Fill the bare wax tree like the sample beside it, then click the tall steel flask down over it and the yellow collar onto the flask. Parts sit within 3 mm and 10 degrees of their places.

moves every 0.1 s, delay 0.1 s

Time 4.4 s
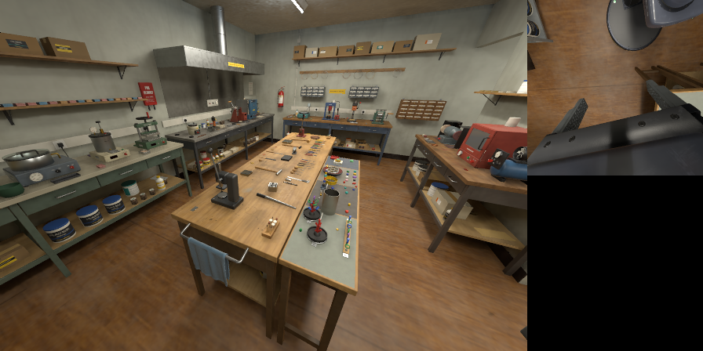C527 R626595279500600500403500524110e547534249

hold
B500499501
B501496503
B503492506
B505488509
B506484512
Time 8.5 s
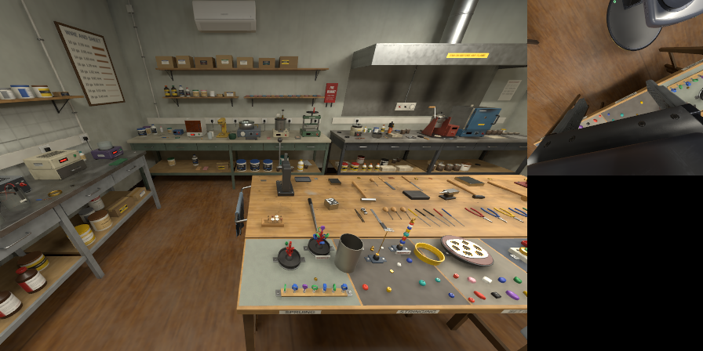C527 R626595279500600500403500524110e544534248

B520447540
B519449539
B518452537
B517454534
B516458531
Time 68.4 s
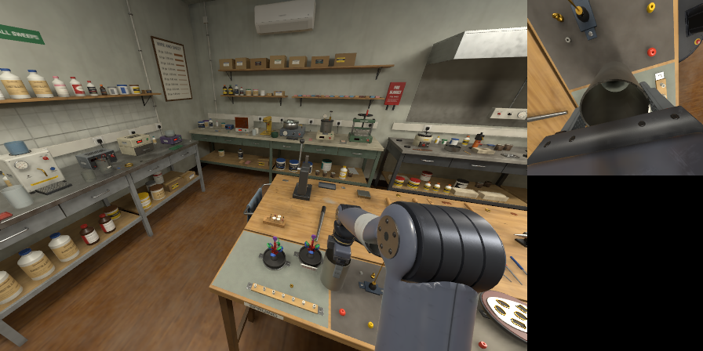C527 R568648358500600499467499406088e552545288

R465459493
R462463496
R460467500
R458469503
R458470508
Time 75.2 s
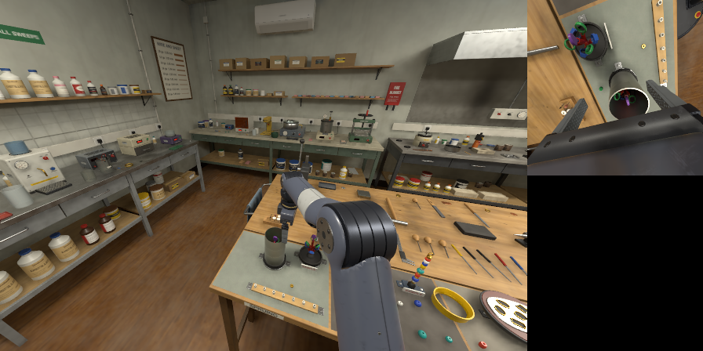C527 R528632383500600500467500406110e535553302

R554491494
R555492492
R555493491
R555494490
R554494489
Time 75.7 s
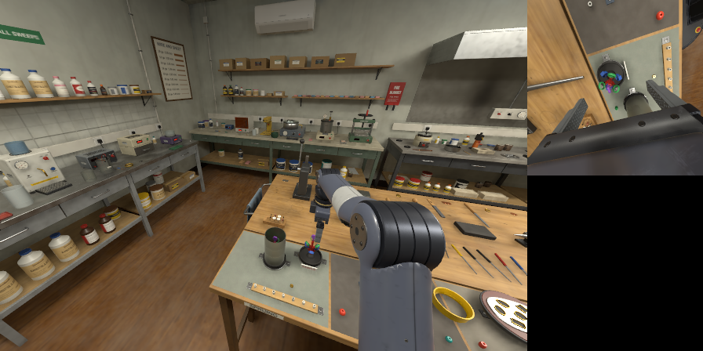C527 R558628380499600500467500406110e547550298

R555494488
R554496487
R554497485
R553498484
R553499483
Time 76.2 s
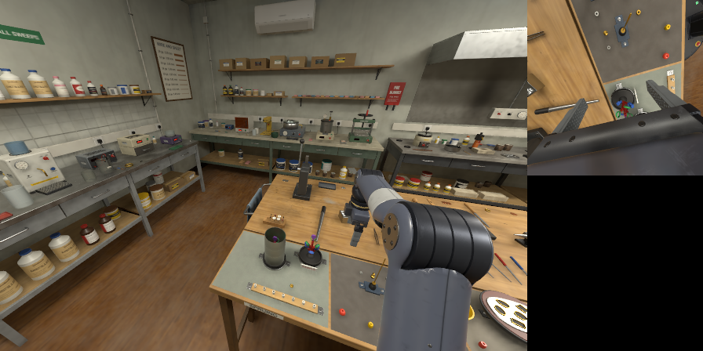C527 R588626372499600500467500406110e558550295

R552500482
R552501481
R552502480
R551504479
R550505478
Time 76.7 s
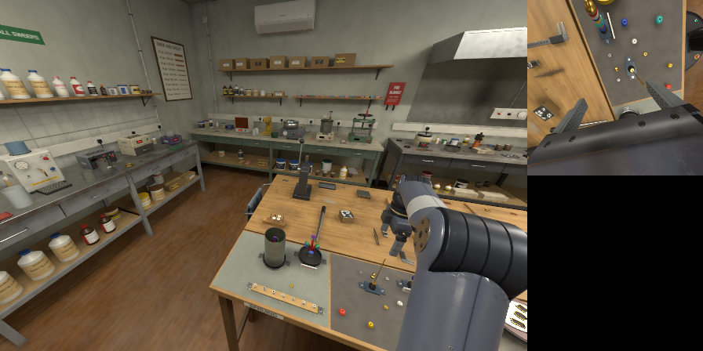C527 R616627362499600500467500406110e570552293

R549507477
R549510476
R547512475
R545515475
R544520474
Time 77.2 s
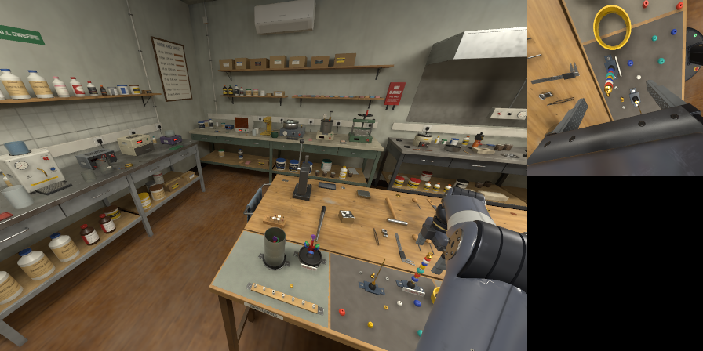C527 R643633349499600500467500406110e583557291

R541525475
R538530476
R531537478
R524542482
R514541489
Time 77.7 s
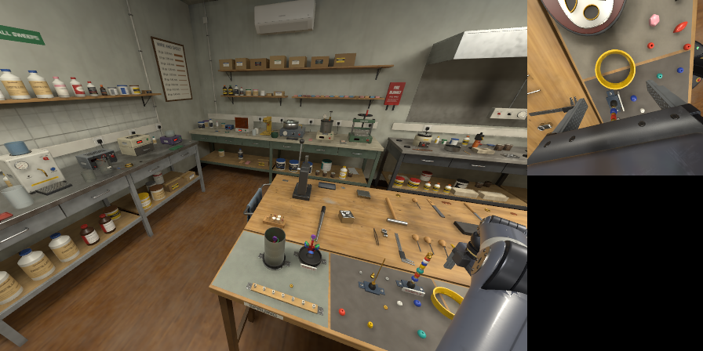C527 R663650336499600500467500406110e597566289

R506535495
R501520497
R500505499
R499499499
hold
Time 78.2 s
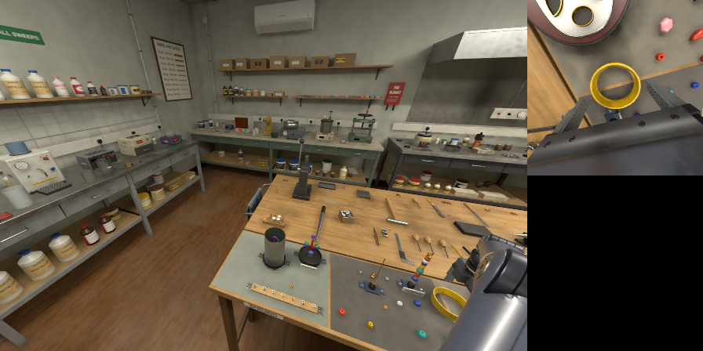C527 R666662334499600500467500406110e602572289

R499500500
R498506500
R498512500
R498516499
R499517499
R499514499
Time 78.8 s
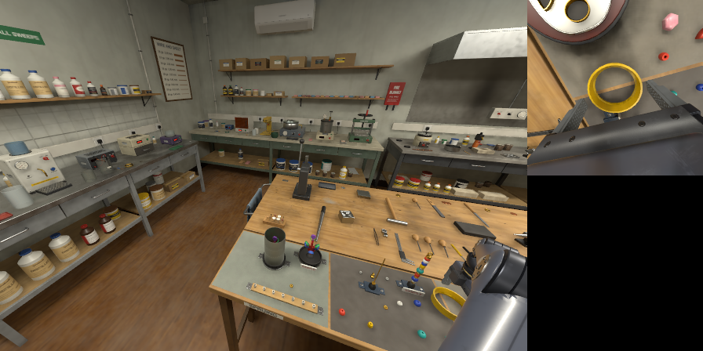C527 R666667334499600500467500406110e603573290

R499509499
R500503500
hold
R499499499
R499499499500500499480
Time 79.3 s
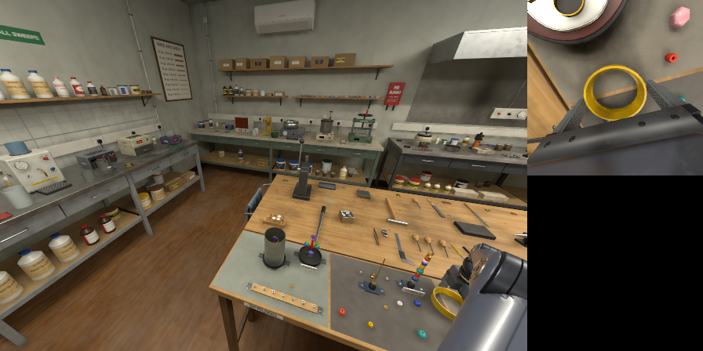C527 R666672334500600500467500406110e604575291

hold
hold
R499500499
hold
hold
R499483499
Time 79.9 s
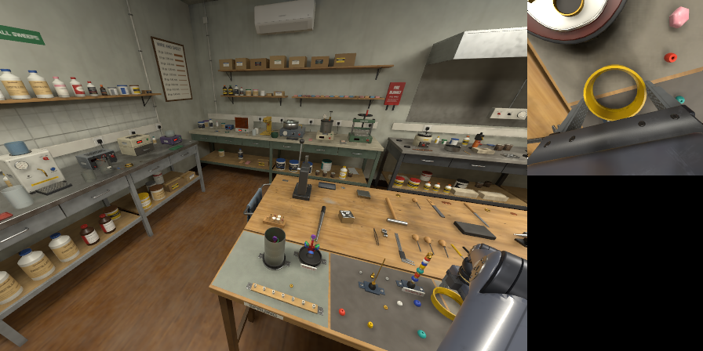C527 R666672334500600500467500406102e604575291

R498466499
R492455497
R485452495
R478451493
R473454492
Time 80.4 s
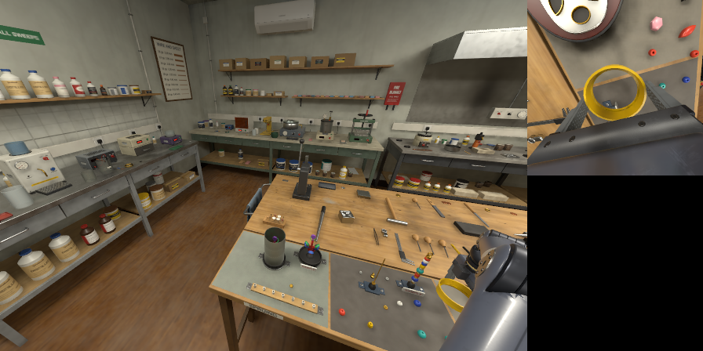C527 R662654333501600500467500406102e597565287

R469456492
R466459492500500501500
R463462493
R460465494
R458466495
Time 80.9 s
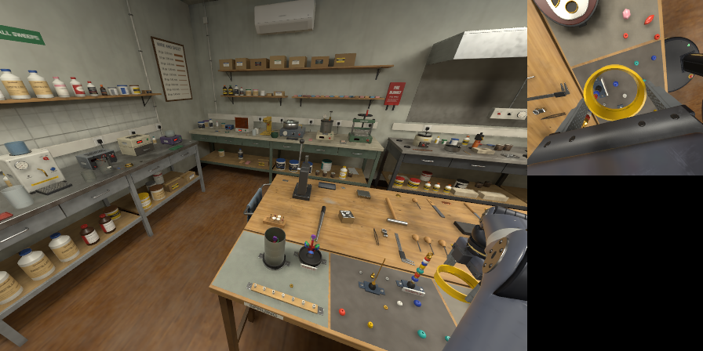C527 R645631329500600500466500406102e581549279

R457469496
R455471498
R454473499
R453476501
R452478503
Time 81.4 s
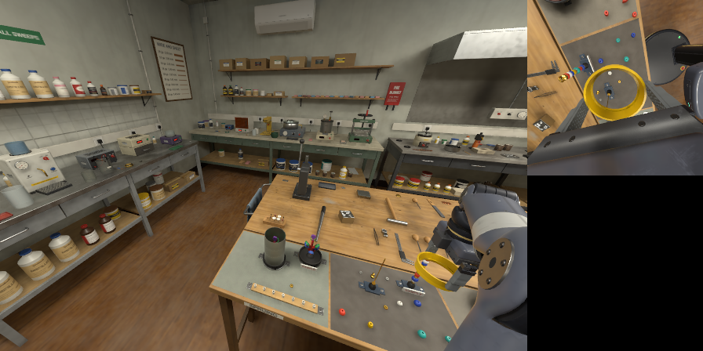C527 R621614328501600500466500406102e563539269

R451480505
R451483506
R450486508
R450488511
R450491513
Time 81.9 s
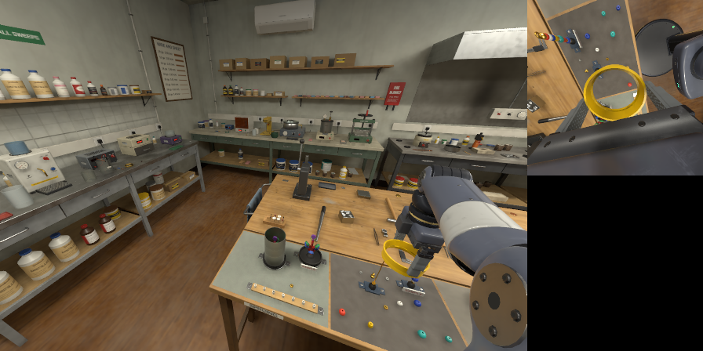C527 R594604331501600500466500406102e550535260

R450494515
R451496517
R451498520
R452502522
R453505523
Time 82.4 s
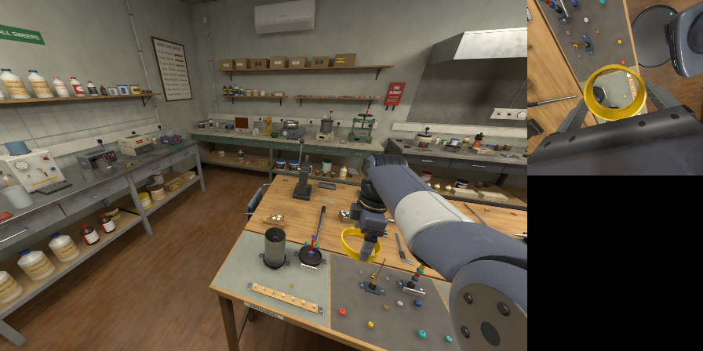C527 R567601341501600500466500406102e546535260

R454507525
R456509527
R458511528
R459514529
R461516530
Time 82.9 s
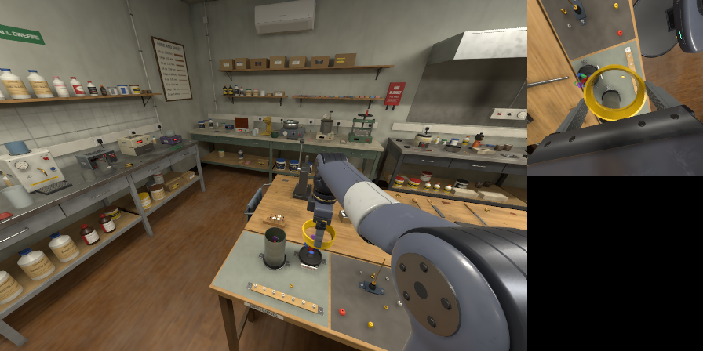C527 R542606355501600500466500406102e542537271

R463519532
R465521532
R466523532
R470525531
R475528530
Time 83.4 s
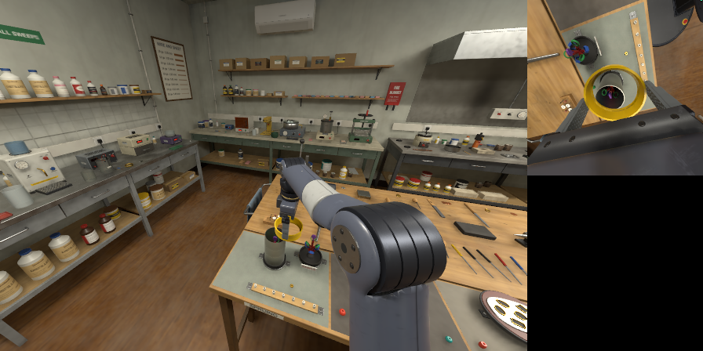C527 R522616373501600500466500406102e535546291

R483527522
R490522513
R497512505
hold
hold
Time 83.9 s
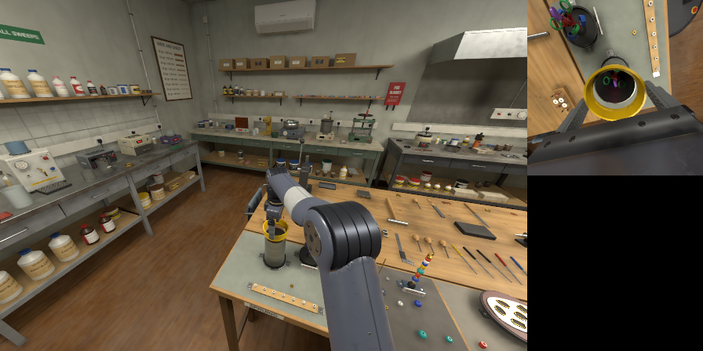C527 R513629384500600500466500406102e530554302

R501499499
hold
R501503499
R501506499
R500507499
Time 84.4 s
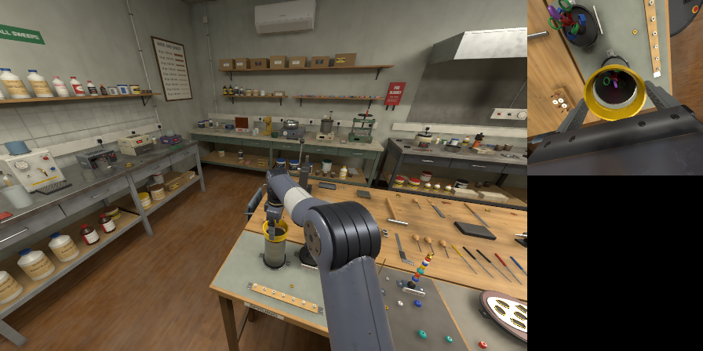C527 R513630384500600500466500406102e530554303

R500507498
R501507498
R501507499
R501508499
R501509499
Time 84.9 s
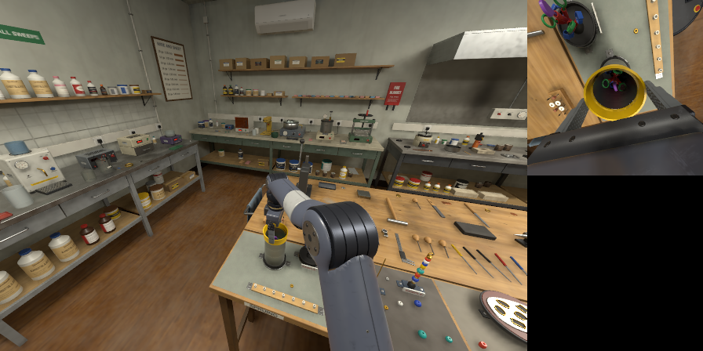C527 R513634384500600500466500406102e530555304

R501513499
R501517499
R501517499
R500517499
hold
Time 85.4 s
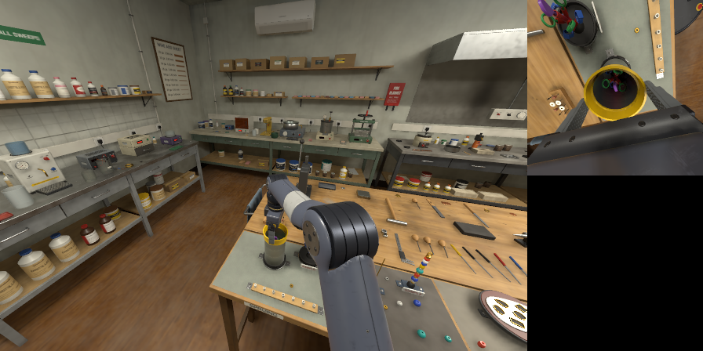C527 R513635385500600501467501406102e529555304

hold
R500510499
R500504499
R500500499
R500498499
R500497499
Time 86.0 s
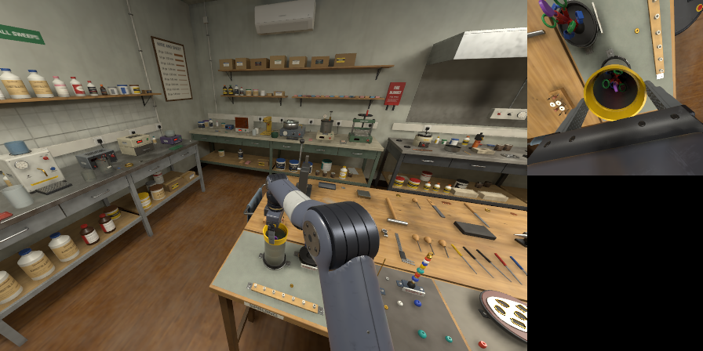C527 R513635384501600501467501406102e530555303

hold
hold
R500497499499500501510
hold
hold
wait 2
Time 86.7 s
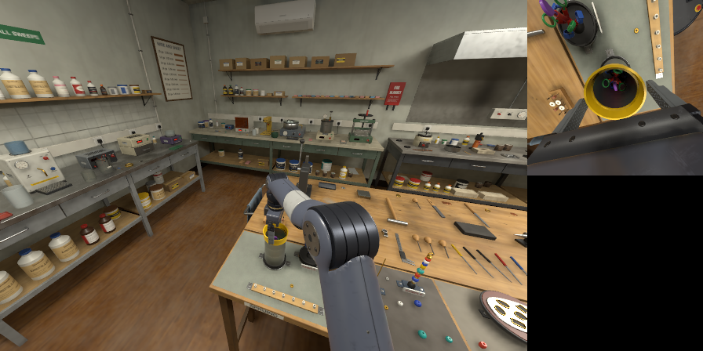C527 R513634384500600500467501406110e530555303

hold
R501488497
R502477495
R503470486
R505469477
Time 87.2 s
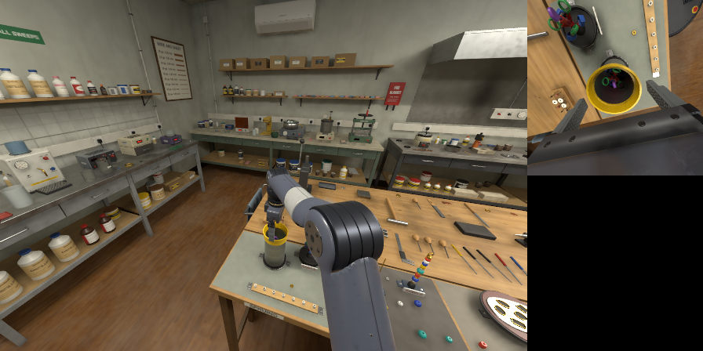C527 R513628382500600500467500406110e530554302

R506470470
R507473468
R506479474
R504485481
R502492489
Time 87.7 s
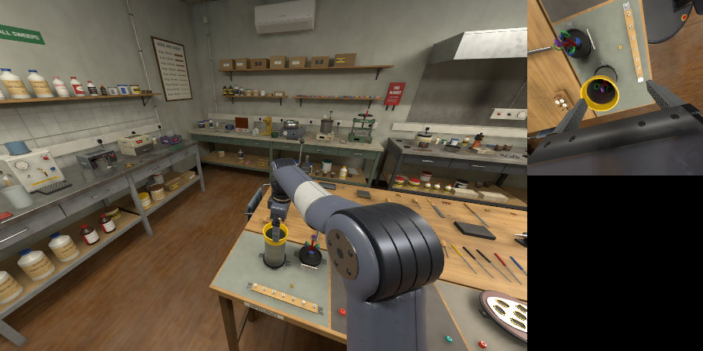C527 R516614368500600501467501406110e533544287

hold
hold
hold
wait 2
R501500500
hold
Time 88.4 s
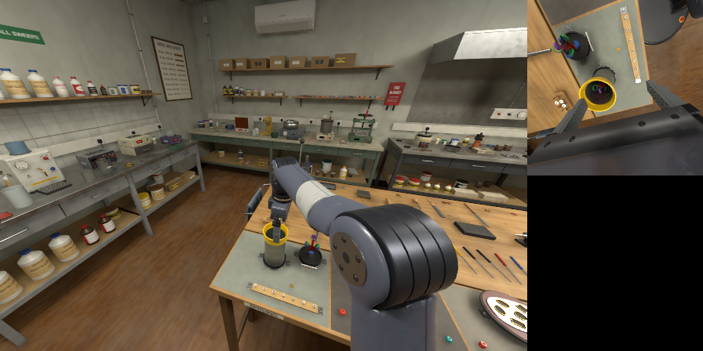C527 R516613367500600500467500406110e534543285

hold
hold
hold
hold
hold
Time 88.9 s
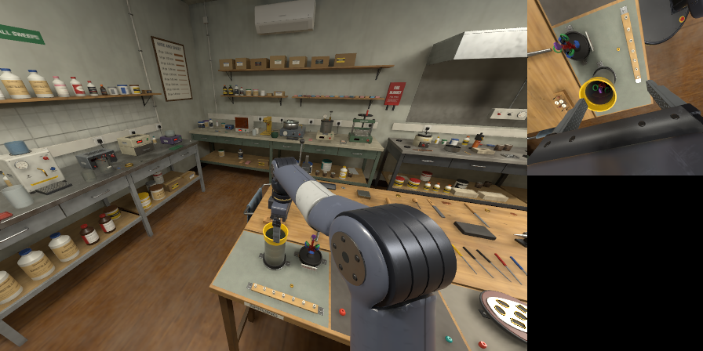C527 R516613367500600500467500406110e534543285

hold
hold
hold
hold
hold
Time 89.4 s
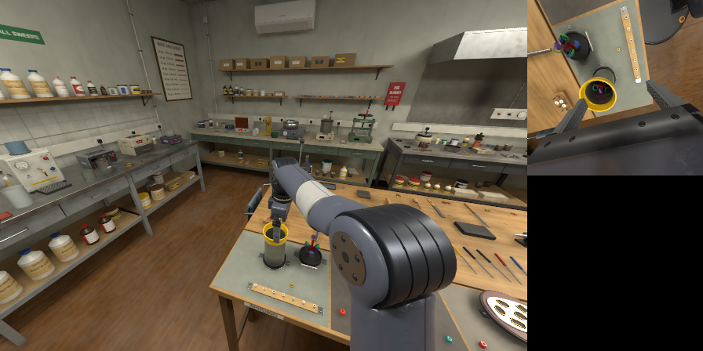C527 R516613367500600500467500406110e534543285

done
